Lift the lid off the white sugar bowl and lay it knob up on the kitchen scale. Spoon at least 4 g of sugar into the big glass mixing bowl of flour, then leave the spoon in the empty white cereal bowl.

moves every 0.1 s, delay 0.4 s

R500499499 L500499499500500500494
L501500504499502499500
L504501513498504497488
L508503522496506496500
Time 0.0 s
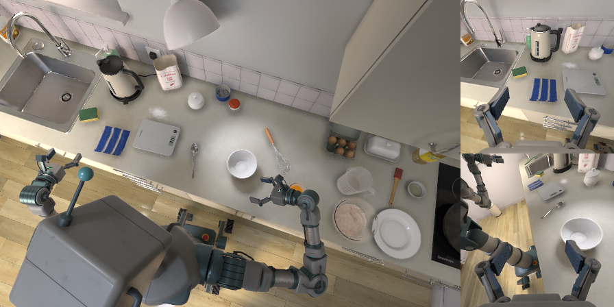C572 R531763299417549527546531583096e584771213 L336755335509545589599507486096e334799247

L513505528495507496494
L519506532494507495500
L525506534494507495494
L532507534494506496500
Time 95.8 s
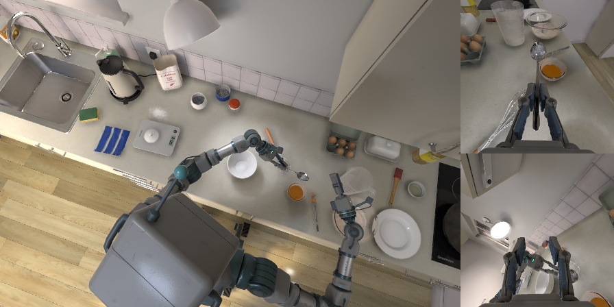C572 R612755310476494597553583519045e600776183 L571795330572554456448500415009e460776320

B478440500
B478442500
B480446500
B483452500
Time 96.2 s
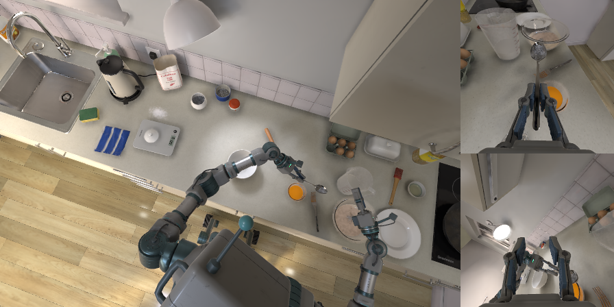C572 R634756294476493597552583519045e618776170 L593796314571554456448500415009e480776306

B485459500
B488468500
B492479500
B497490500
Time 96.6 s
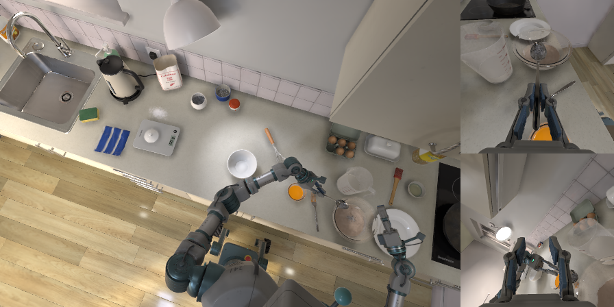C572 R655756277476493597552583519045e639776153 L615796298571555456448500415009e500776289

hold
hold
hold
hold
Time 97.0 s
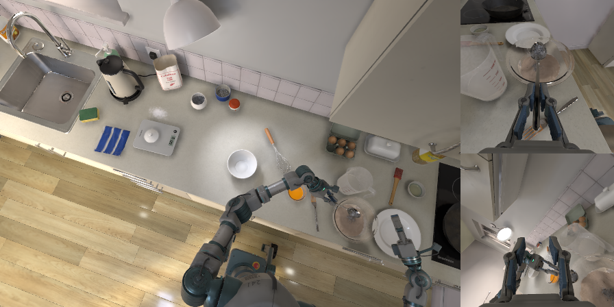C572 R666756269475493597552583519045e652775143 L625796290571555456448500415009e511777280

hold
hold
hold
hold
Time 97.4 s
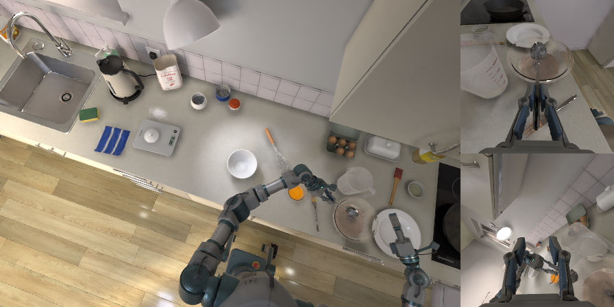C572 R663755270475494597553583519045e653775143 L623796291572554456448500415009e511777280

hold
L499497499502500502500
L501497499505501504500
L503497499508501505500
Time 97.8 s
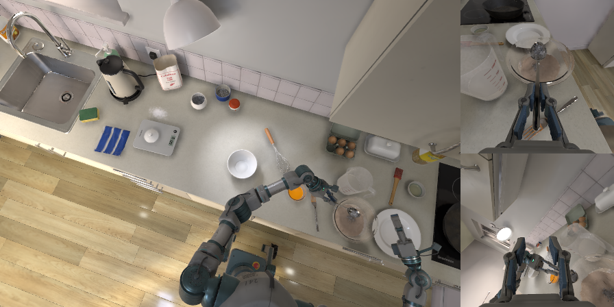C572 R665756270475493597552583519045e652776143 L625796291572554456448500415009e513776280

L504497500510501504500
L505497500512501504500
L505496499515501504500
L506496498517502503500
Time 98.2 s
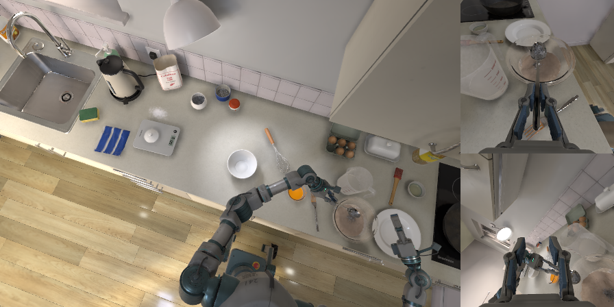C572 R665755270475493597552583519045e652775143 L625796290569559458447502415009e514774280

L505496498518503502500
L504497498517503501500
L504497499517503500500
L504497498517504499500
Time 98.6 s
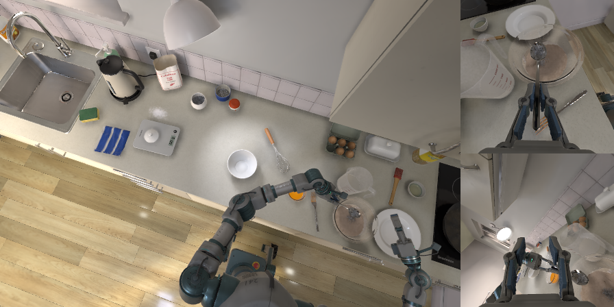C572 R665756270475493597552583519045e652775143 L628795291564571471445516418009e516769281

L503496498517504497500
L502496499517505496500
L501497499517506495500
L501497499516507495500
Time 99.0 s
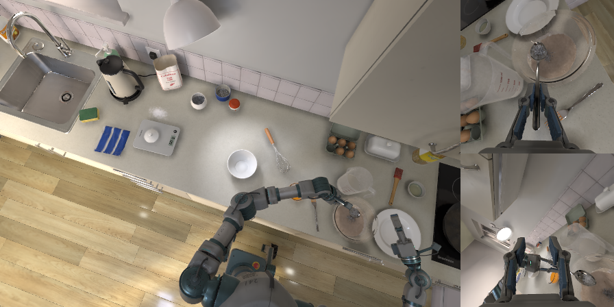C572 R665755270475493597552583519045e652775143 L631795290562577487441536428009e518766282

L501498499515507495500
L501497498515507494500
L501497498516507494500
L501497498516507494500e496506499
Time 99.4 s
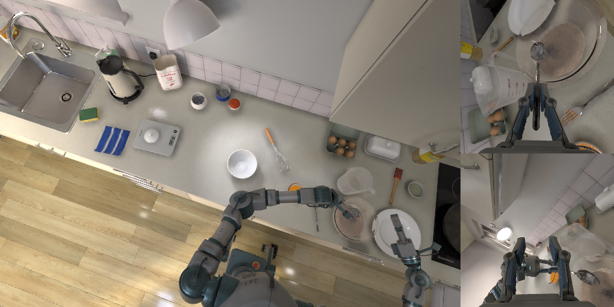C572 R665755270475493597552583519045e652775143 L632794290567575502439556444009e516765283

L501496498516508495500
L500497498516507495500
L500497498515507495500
L500498497513506495500
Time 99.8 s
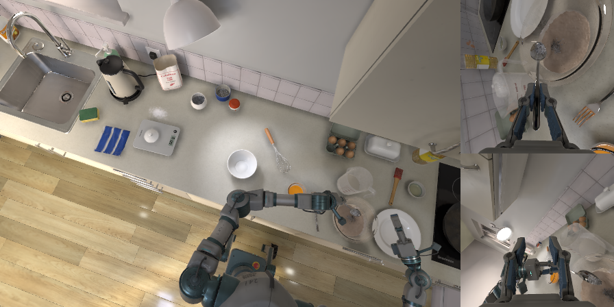C572 R665755270475493597552583519045e652775143 L634794289573567511439572466009e513766285

L500498497511505495500
L499498497509504496500
L499498498508504498500
hold
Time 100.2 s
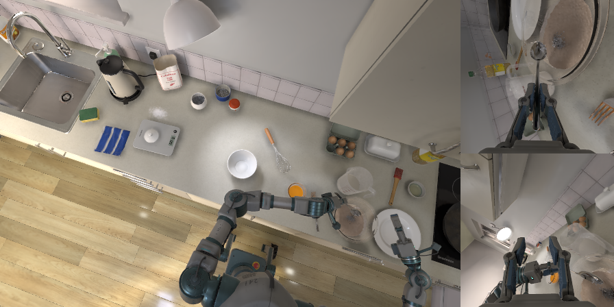C572 R665755270475493597552583519045e652775143 L634793289580558517443582491009e510768285

L499497499501500499500
L498498499
hold
hold
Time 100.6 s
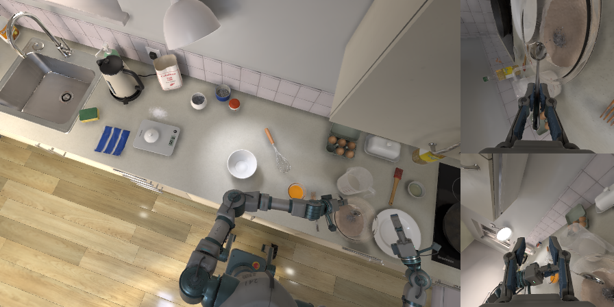C572 R665755270475493597552583519045e652775143 L635793288583552519447584505009e508770285

hold
L492494501498497500500
L485490502495494501500
L478486503492492502500
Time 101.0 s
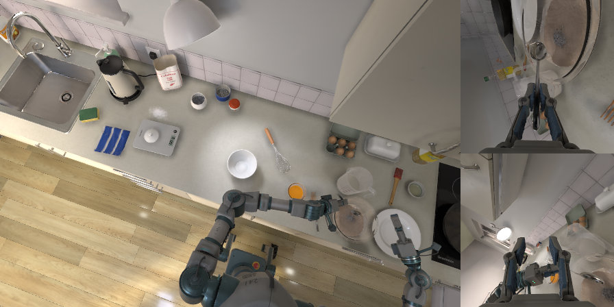C572 R665755270475493597552583519045e652775143 L635793288584551520447585505009e508770285

L472484504490489503500
L469483505489488503500
L466484506489487503500
R499498499 L462487508489487503500
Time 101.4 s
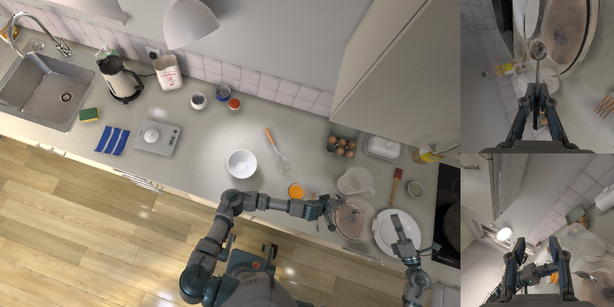C572 R665756270475493597552583519045e652775143 L631791288582553522446584497009e506770286

L457491510489488503500
L454496513490489503500
L451499514490489503500
L450500515490489502500
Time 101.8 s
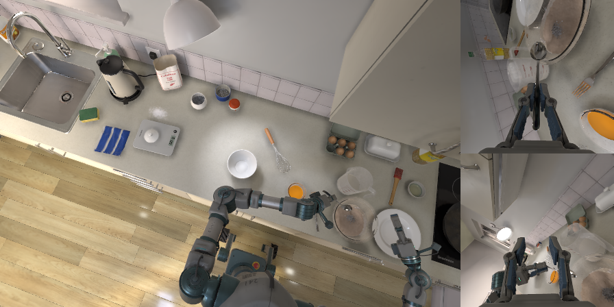C572 R665755270475493597552583519045e652775143 L617784291575561527445579474009e499769289

L450501514490489502500e467505501
L450501514490489503500e467504500
L450500515490489503500
L449500515490489503500
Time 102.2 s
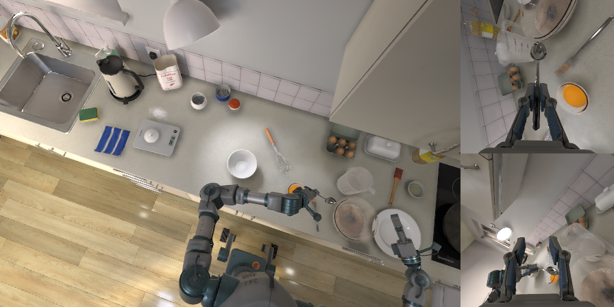C572 R665755270475493597552583519045e652775143 L597783297567568529448571453009e486770292

L449499514491489503500
L449499514491489503500
L449499515490489503500
L450499514490489503500
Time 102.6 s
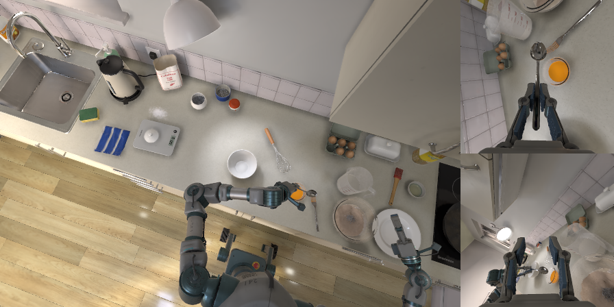C572 R665755270475493597552583519045e652776143 L576784304560575529455561435009e469771293

L450498514490489503500
L450498514490489503500
L450498514490489503500
L451498514490489503500
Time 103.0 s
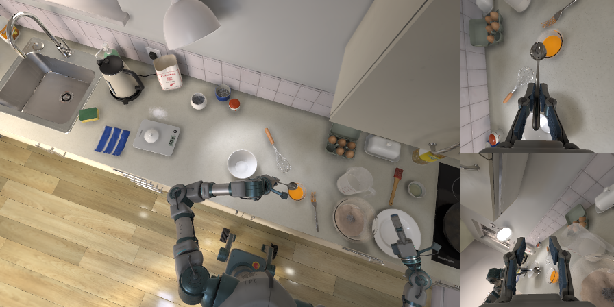C572 R665755270475493597552583519045e652776143 L555784311552581527464549421009e453769291

L450498514491489503500
L450497514491489502500
L451496514491490502500
L451497514490490503500
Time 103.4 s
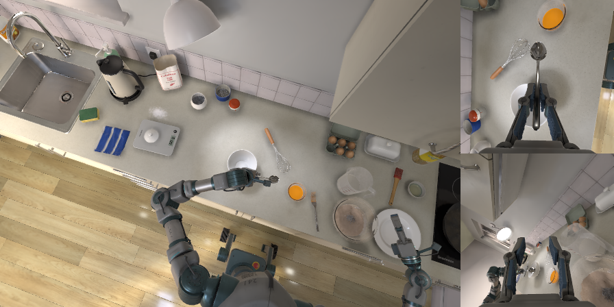C572 R665755270475493597552583519045e652776143 L534784317544587522476536410009e438765287

L452497513491489503500
L453497513491489503500
L453497513491490502500
L459498512492491502500
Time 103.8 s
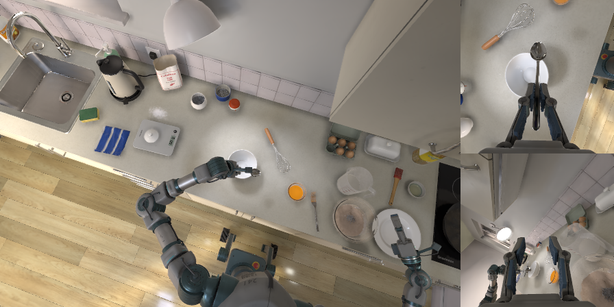C572 R665755270475493597552583519045e652776143 L513783324538591516490522403009e425761281

L469501511493492502500
L486506510494493502500
L503510509496495501500
L519514507
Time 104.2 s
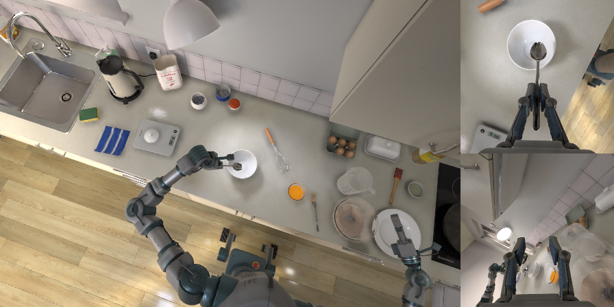C572 R665755270475493597552583519045e652776143 L493783331533594509505508400009e417756276

L529516505
L527514503501500499500
L521510502
L511504500
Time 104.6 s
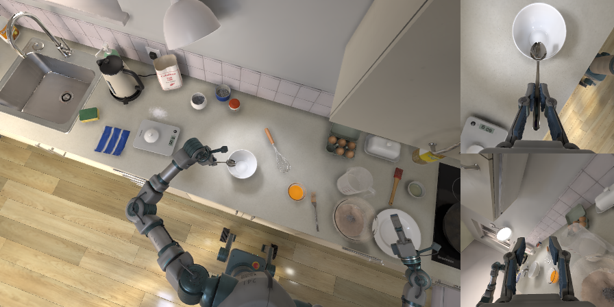C572 R665755270476493597552583519045e652776143 L489786335530595504514500401009e418756277

hold
hold
hold
hold
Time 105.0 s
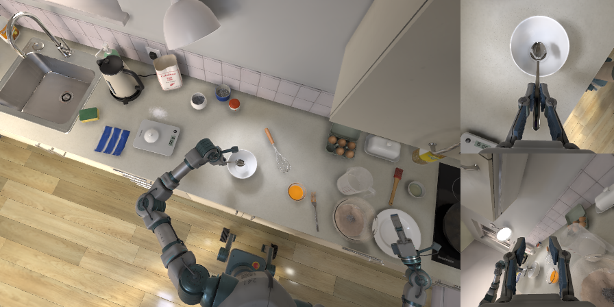C572 R665755270475493597552583519045e652776143 L500792337530595504514500401009e425760281

hold
L500499499
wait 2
L499499499
hold
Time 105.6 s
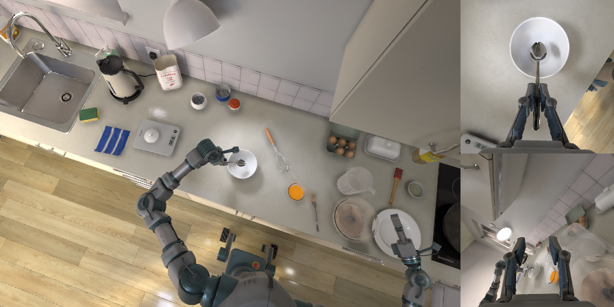C572 R665755270475493597552583519045e652776143 L500792337531595504514500401009e426760281

hold
L501505499
L503512499
L504517499
L504519499
L503517499
L501512499
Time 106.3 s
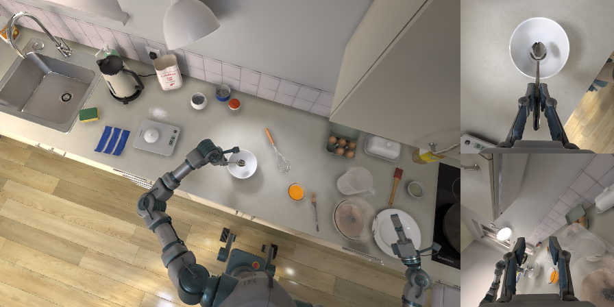C572 R665755270475493597552583519045e652776143 L501794336531595504514500401009e426761281

L500507499
L499504499
hold
hold
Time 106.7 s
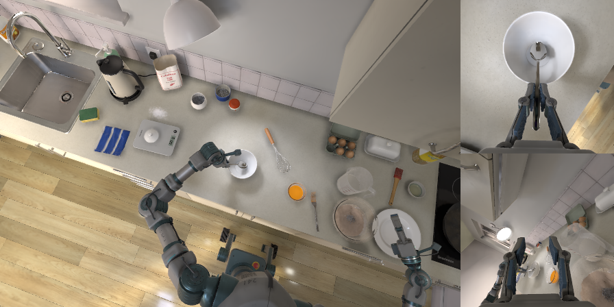C572 R665755270475493597552583519045e652776143 L503802336531595504514500401009e427764281

hold
L499499499500500500531
hold
hold
